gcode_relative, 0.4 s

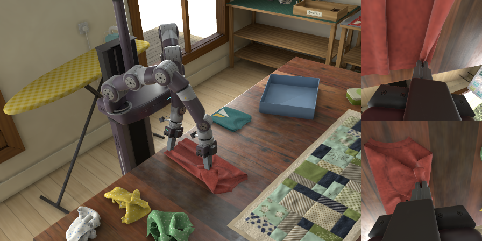R 528 -74 97, 12 -9 -99, 4 -99 10, 4. L 229 -38 31, 0 -40 -92, -5 -92 40, 3. Base. Camera 1377 -995 1214, -61 56 -56, 72 69 -9

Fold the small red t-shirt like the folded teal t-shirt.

T1 G91 G1 X0.8 Y19.8 Z-8.2 A-2.1 B-0.9 C5.2 S5.8
T2 G91 G1 X-0.3 Y2.8 Z-2.1 A-0.7 B0.0 C0.0 S21.6
